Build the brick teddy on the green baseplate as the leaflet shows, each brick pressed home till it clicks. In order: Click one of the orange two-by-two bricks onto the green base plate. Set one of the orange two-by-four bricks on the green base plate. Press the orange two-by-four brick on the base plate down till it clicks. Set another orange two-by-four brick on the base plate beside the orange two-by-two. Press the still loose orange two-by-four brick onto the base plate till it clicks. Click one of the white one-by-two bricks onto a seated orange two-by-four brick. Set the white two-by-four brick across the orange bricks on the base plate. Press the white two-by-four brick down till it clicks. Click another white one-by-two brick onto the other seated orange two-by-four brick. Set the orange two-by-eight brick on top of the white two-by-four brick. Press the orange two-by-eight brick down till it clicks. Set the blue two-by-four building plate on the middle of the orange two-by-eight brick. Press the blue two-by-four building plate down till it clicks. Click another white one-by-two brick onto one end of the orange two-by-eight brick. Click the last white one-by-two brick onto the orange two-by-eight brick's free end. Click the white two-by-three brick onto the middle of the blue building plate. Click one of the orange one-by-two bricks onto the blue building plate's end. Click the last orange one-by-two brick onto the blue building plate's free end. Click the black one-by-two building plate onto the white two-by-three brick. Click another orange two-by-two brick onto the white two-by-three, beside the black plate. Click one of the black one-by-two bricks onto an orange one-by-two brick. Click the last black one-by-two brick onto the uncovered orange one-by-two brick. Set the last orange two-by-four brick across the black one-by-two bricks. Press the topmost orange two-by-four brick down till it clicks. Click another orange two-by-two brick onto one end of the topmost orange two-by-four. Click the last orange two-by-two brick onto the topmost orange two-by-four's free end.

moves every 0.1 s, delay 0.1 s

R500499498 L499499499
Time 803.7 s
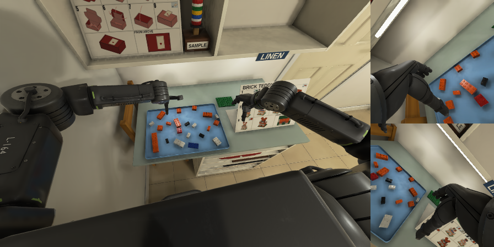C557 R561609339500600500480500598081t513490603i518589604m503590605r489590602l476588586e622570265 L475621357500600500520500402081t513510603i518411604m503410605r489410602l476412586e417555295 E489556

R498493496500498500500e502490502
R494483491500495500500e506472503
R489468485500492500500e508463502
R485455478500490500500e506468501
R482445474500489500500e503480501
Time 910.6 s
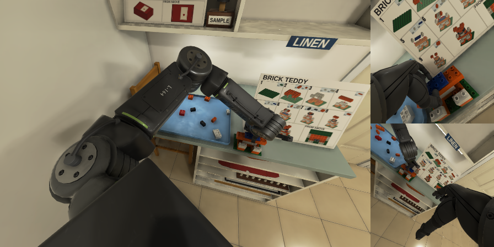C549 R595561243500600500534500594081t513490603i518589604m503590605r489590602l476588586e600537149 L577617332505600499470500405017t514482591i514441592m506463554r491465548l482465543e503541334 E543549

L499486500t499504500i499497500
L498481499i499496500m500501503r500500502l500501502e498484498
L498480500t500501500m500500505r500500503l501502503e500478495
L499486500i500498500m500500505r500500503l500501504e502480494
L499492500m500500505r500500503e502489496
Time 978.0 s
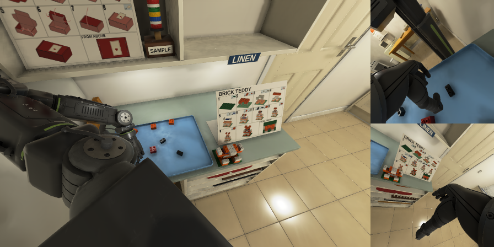C549 R595561243500600500534500594081t513490603i518589604m503590605r489590602l476588586e601537149 L442637314501600500454501589027t513488591i513433591m506463563r492466556l482468550e397540302 E543549

hold
L499501499
hold
hold
L500500500
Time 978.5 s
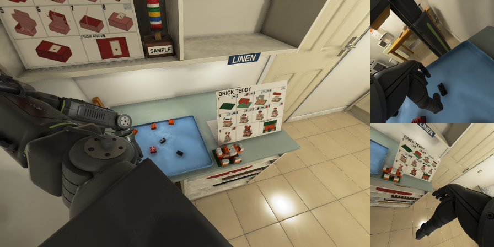C549 R595561243500600500534500594081t513490603i518589604m503590605r489590602l476588586e601537149 L440641313501600500454500589027t513488591i513433591m506463563r492466556l482468550e397541304 E543549

hold
L500501500
L501510500
L501521499
L501528500
L500528499
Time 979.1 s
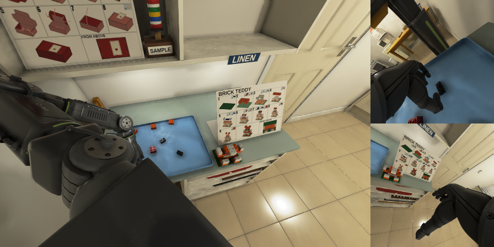C549 R595561243500600500534500594081t513490603i518589604m503590605r489590602l476588586e601537149 L440646313501600500454501589027t513488591i513433591m506463563r492466556l482468550e398543306 E543549

L499519500
hold
hold
L500500499
hold
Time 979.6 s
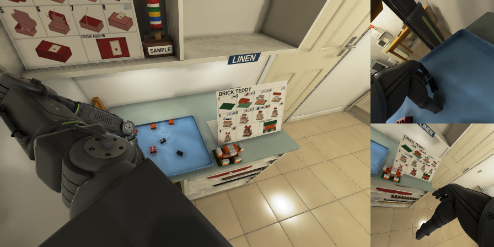C549 R595561243500600500534500594081t513490603i518589604m503590605r489590602l476588586e601537149 L440652313501600500454501589027t513488591i513433591m506463563r492466556l482468550e401547311 E543549

hold
Lt500495500i500505500
hold
Lt501496500i501505500
Li501505500
Li500505500
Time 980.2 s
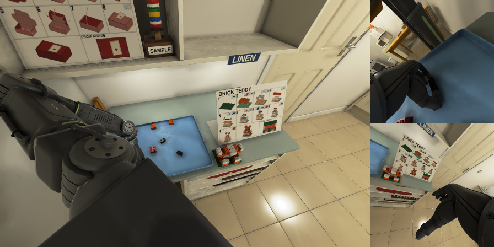C549 R595561243500600500534500594081t513490603i518589604m503590605r489590602l476588586e601537149 L440652313501600500454500589020t514483591i514439591m506463563r492466556l482468550e401547311 E543549

Lt500499500i500505500
Li500501500
Lt500498499i500502499m500500499r500500499
Lt500496499i500503499m500500497r500500497l501500498
L500501499
Lt500496499i501505499m500500497r500500498l501499498
L500501499m500500497r500500498l501500498
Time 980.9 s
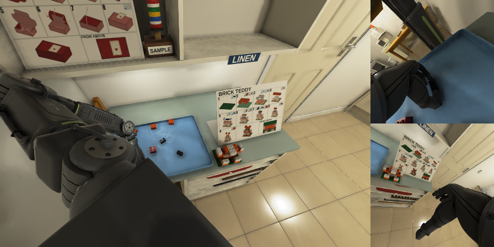C549 R595561243500600500534500594081t513490603i518589604m503590605r489590602l476588586e601537149 L440652313501600500454500589017t514482591i514442591m506463560r492466553l482468548e401547311 E543549

Lr500500498l500500498
Lm500500497r500500498l500500498
hold
Lm500500498r500500498l500499498
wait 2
L500498499r500499499l500499499
L500495499
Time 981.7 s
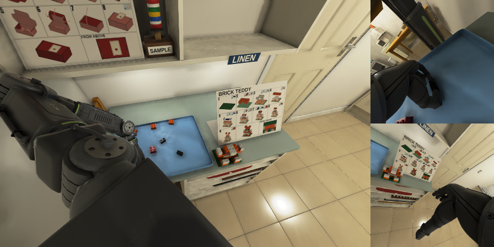C549 R595561243500600500534500594081t513490603i518589604m503590605r489590602l476588586e601537149 L440652313501600500454500589017t514482591i514442592m506463555r492466549l482466544e401547311 E543549

L500491499
L499489499
L499488499
L500488500
L501483500
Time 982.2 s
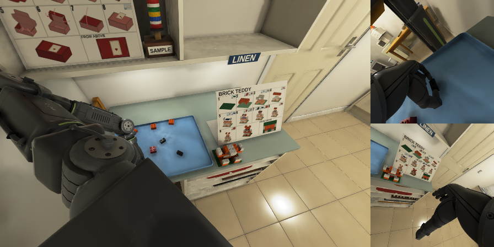C549 R595561243500600500534500594081t513490603i518589604m503590605r489590602l476588586e601537149 L440649313500600500455500589017t514481591i514442592m506463555r492465549l482465544e400545308 E543549

L502476500
L510467500500498500500
L523462500500494500500
L538463501500489500500
L550470502500485500500
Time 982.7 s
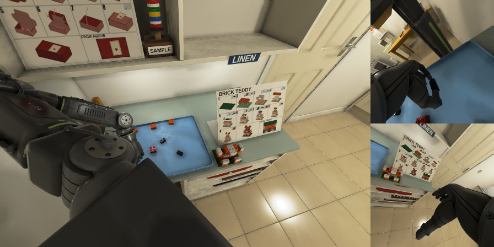C549 R595561243500600500534500594081t513490603i518589604m503590605r489590602l476588586e601537149 L443638314500600500453500588017t514481591i514442592m506463555r492465549l482465544e397540303 E543549

L558479502500482500500
L562486502500480500500
L563489502500478499500
L564490502500476499500
L564490502500475499500
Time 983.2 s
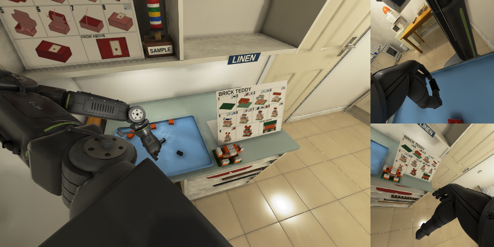C549 R595561243500600500534500594081t513490603i518589604m503590605r489590602l476588586e601537149 L466629315499600500432499573017t514481591i514442592m506463555r492465549l482465544e399542307 E543549

L564490502500475499500
L564490502500475499500
L564490502500474498500
L565490502500474498500
L565490502500474498500
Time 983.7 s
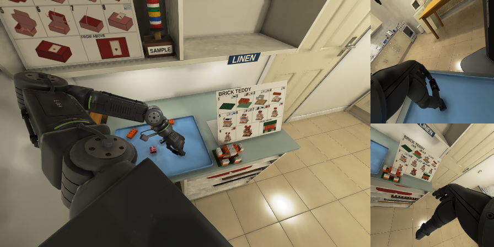C549 R595561243500600500534500594081t513490603i518589604m503590605r489590602l476588586e601537149 L492625316498600500411498545017t514481591i514442592m506463555r492465549l482465544e407550319 E543549

L565490502501475499500
L564491502501475499500
L565491502501476499500
L565492503501476498500
L565493503501478498500
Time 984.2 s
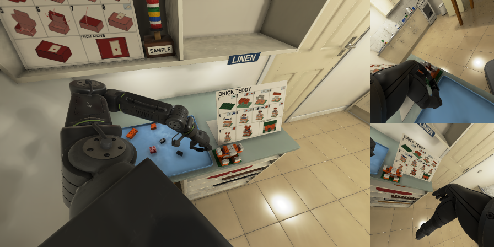C549 R595561243500600500534500594081t513490603i518589604m503590605r489590602l476588586e601537149 L519621317498600500401498511017t514481591i514442592m506463555r492465549l482465544e425563333 E543549

L565495502501479499500
L564497502500482499500
L563499502500486499500
L553504501501491499500
L538510500501495499500
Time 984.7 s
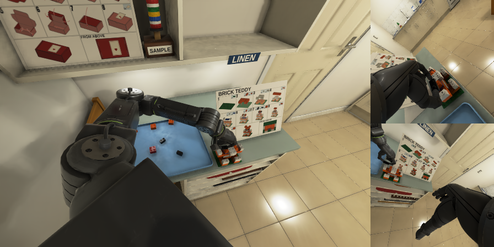C549 R595561243500600500534500594081t513490603i518589604m503590605r489590602l476588586e600537149 L546620319499600499402499483017t514481591i514442592m506463555r492465549l482465544e452575340 E543549

L521512500
L509509500
hold
L500501499
hold
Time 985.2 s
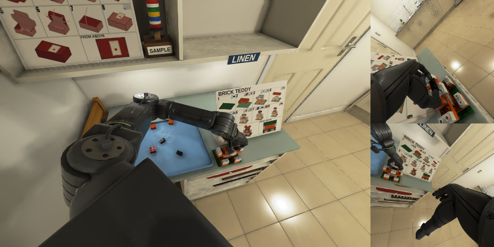C549 R595561243500600500534500594081t513490603i518589604m503590605r489590602l476588586e600537149 L556623319500600500402500478017t514481591i514442592m506463555r492465549l482465544e462579340 E543549

hold
L499505501496499499500
L500510501492499498500
L500513502492499498500
L499513501
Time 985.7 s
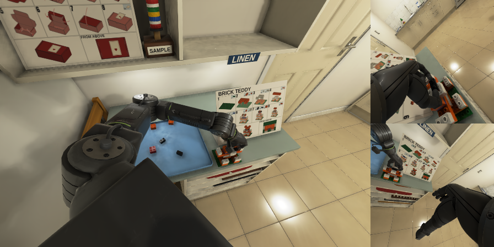C549 R595561243500600500534500594081t513490603i518589604m503590605r489590602l476588586e600537149 L556625319501600495403500478017t514481591i514442592m506463555r492465549l482465544e461580340 E543549

L499512500
L499510499
L499506499
hold
hold
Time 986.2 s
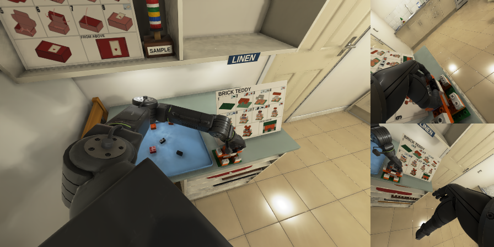C549 R595561243500600500534500594081t513490603i518589604m503590605r489590602l476588586e600537149 L556629319502600492403500477017t514481591i514442592m506463555r492465549l482465544e460582339 E543549

L499499500
L499497500
L500498501500499500500
L500499501
L499501500500499500500
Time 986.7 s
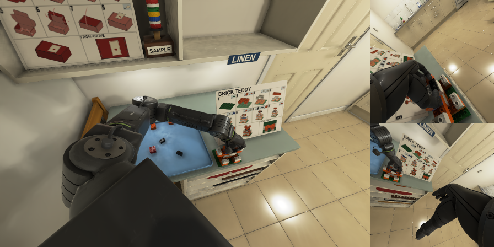C549 R595561243500600500534500594081t513490603i518589604m503590605r489590602l476588586e600537149 L556629319502600492403500477017t514481591i514442592m506463555r492465549l482465544e460582339 E543549

L499503500
L499504500
L499505500
L499507500
L499507500
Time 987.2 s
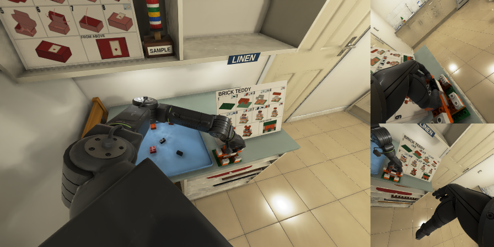C549 R595561243500600500534500594081t513490603i518589604m503590605r489590602l476588586e601537149 L556630320502600492403500476017t514481591i514442592m506463555r492465549l482465544e460583339 E543549

hold
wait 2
Lt500497499i500504499r500499500
L499502500t500499500i500502500r500499500
L499499500t500501500i500499500r500501500
L499498500t500502500r500501500
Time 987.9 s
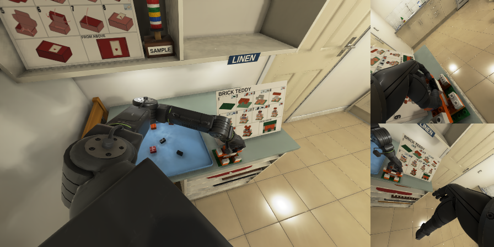C549 R595561243500600500534500594081t513490603i518589604m503590605r489590602l476588586e601537150 L557630320502600492403500476017t514481590i514441591m506463555r492465549l482465544e461583339 E543549

L499497500t500503500i500498500
L499493500t500503500i500497500
L499487499t499504500i499494500m500500503r500500502l500500501
L499478499m500500505l501502503
L499472499m500500505r500501505l500501504
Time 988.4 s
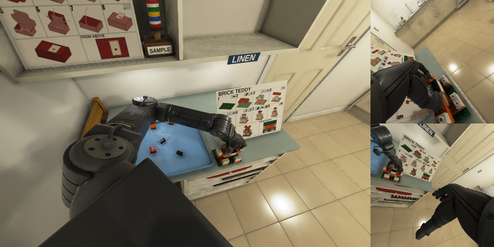C549 R595561243500600500534500594081t513490603i518589604m503590605r489590602l476588586e600537149 L556628320502600492403500476024t514486590i514436591m506463557r492466550l482466544e460582339 E543549

L499477500m500500504
Lr499500504l500500503
Lm500500502
hold
Ll500500501
hold
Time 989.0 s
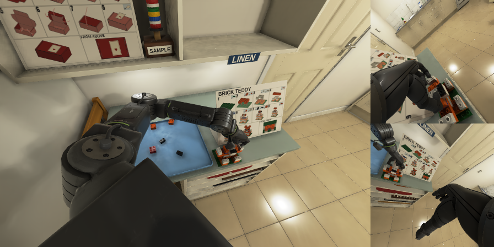C549 R595561243500600500534500594081t513490603i518589604m503590605r489590602l476588586e600537149 L556621320502600492403500476026t513487590i513434591m506463562r491466555l482467550e460579340 E543549

Lt500500501i499499502
Lt501503506i499494508
Lt503510512i499486513
Lt500518512i500482510
Lt499518506
Lt499512501i501493500
Lt499505499i501496499
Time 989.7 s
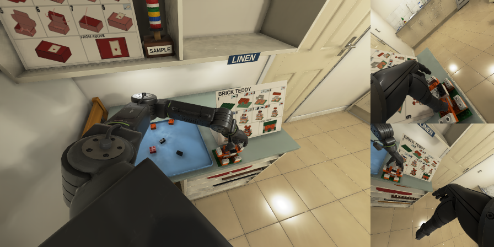C549 R595561243500600500534500594081t513490603i518589604m503590605r489590602l476588586e600537149 L556621320502600492403500476056t514506604i512414604m506463562r491466555l482467550e460579340 E543549

Lt499503499
Lt499502500i500499500
hold
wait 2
L495496503t500489502i500505502
L488491509t500484501i500511501
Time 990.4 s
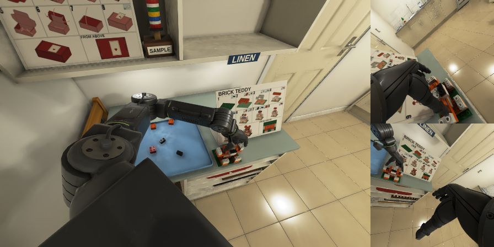C549 R595561243500600500534500594081t513490603i518589604m503590605r489590602l476588586e600537149 L556621320502600492403500476062t513511603i513411604m506463562r491466555l482467550e460579340 E543549

L475489519500501500500t500485501i500511501
L461491530500502500500t500489500i500511500
L450496538501504500500t500495500i500512500
L445501542501505500500t500494500i500505500
L444504544502506500500i500505500
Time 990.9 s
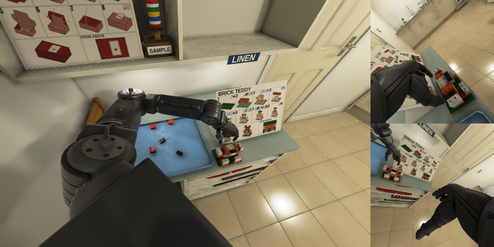C549 R595561243500600500534500594081t513490603i518589604m503590605r489590602l476588586e600537149 L545618328502600492402500478034t513492605i513428605m506463562r491466555l482467550e448574340 E543549

L445507544502506501500t500496500i500504500
L445509543502506501500t501487498i501515498m500500498r500500498l501500499
L446511543502506501500t500499500i500502500m499500500r501500500l501500500
L445512542502506500500t499503500i499496500
L445512543502507500500t499506501m500500501r500500501
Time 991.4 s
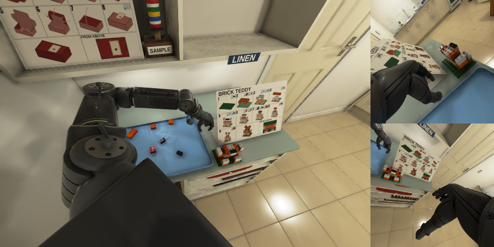C549 R595561243500600500534500594081t513490603i518589604m503590605r489590602l476588586e601537149 L523621347501600495401500487018t513482604i514440605m505463561r492466555l482467549e427565334 E543549

L445513542502507500500t500503500
L446512543503507500500
L446513542503506500500
L446512542502506501500
L446513542502505501500
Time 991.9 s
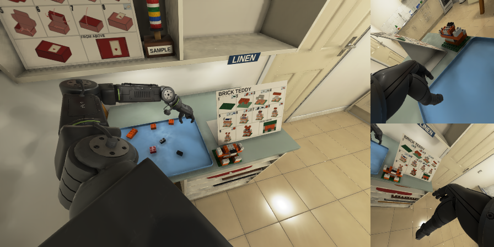C549 R595561243500600500534500594081t513490603i518589604m503590605r489590602l476588586e601537149 L500627365501600498400501496027t513488604i512433605m505463562r492466555l482467550e418559329 E543549

L447513542502505500500
L454516535
L467518525
L481517513501501501500
L491511506
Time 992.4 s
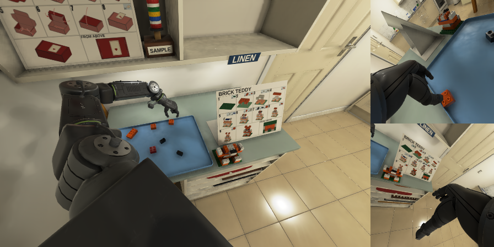C549 R595561243500600500534500594081t513490603i518589604m503590605r489590602l476588586e601537149 L480633381501600499400501502027t513488604i512433605m505463562r492466555l482467550e418561329 E543549

hold
hold
hold
L500501499
L500510499
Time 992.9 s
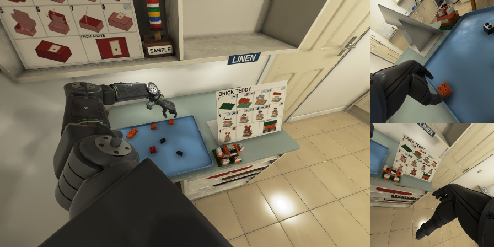C549 R595561243500600500534500594081t513490603i518589604m503590605r489590602l476588586e601537149 L477636383500600500400500502027t513488604i512433605m505463562r492466555l482467550e419562329 E543549

L500520499
L500527499
L500527499
L500519499
hold
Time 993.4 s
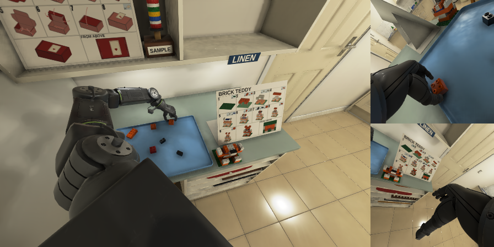C549 R595561243500600500534500594081t513490603i518589604m503590605r489590602l476588586e601537149 L477645383500600500400500503027t513488604i512433605m505463562r492466555l482467550e421566330 E543549

hold
hold
hold
L500500499t500494500i500505500
hold
L499501499i500505500
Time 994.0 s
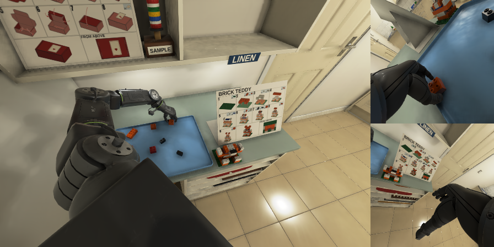C549 R595561243500600500534500594081t513490603i518589604m503590605r489590602l476588586e601537149 L477647383500600500400500502023t513485604i512436605m505463562r492466555l482467550e422567330 E543549

Lt500496500i500505500
Lt500496500
L500499499t500496500i500502500
L500491499t501490498i502511498m500500499r500500499
L500479499t502478493i503522493m500500497r500500497l500500498
L506466495t503469487i505531487
